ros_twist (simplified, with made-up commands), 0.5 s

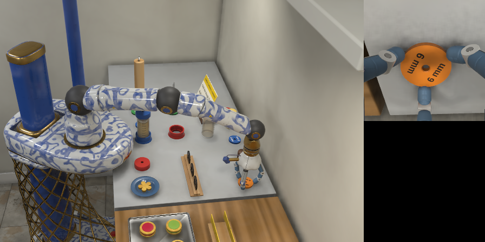R 678 173 15, 0 0 -100, -2 100 0, 55, tips 0 -34 147, 31 18 146, -32 19 147. Base. Camera 898 -1050 1165, -31 75 -59, 91 41 4

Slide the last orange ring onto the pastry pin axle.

twist: {linear: {x: -0.041, y: 0.023, z: 0.062}, angular: {x: 0.00, y: 0.00, z: 0.00}}
gripper: {position: 0.040}
thumb: {thumb_x: 0.000, thumb_y: 0.000, thumb_z: 0.000}
index: {index_x: 0.000, index_y: 0.000, index_z: 0.000}
middle: {middle_x: 0.000, middle_y: 0.000, middle_z: 0.000}
cmd_vel: {linear: {x: 0.000, y: 0.000}, angular: {z: 0.000}}
